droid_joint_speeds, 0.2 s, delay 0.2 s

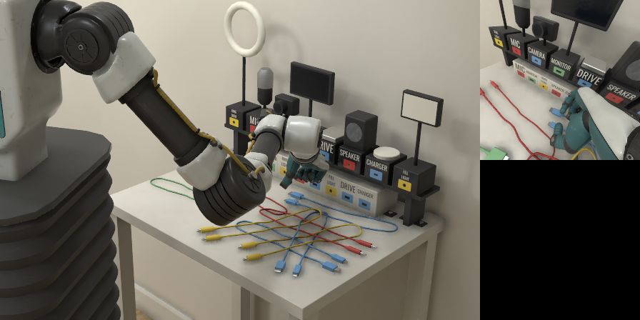R joints 1 40 93 43 -51 30, 478 -421 52, 14 36 -92, 93 -36 0, 10, tips 17 27 105, 18 62 105, 6 43 73, -10 40 65, -21 39 59. Torso joints 422. Base. Camera -1067 -713 809, 88 24 -41, 26 -96 1

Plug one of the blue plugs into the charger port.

[-0.02, 0.02, -0.03, 0.09, 0.08, -0.07, 0.94, -0.001, 0.002, 0.004, -0.003, 0.018, 0.006, -0.004, 0.000, -0.003, 0.000, -0.006, -0.001, 0.004, 0.001, -0.002, 0.000, 0.000, 0.000, 0.00]
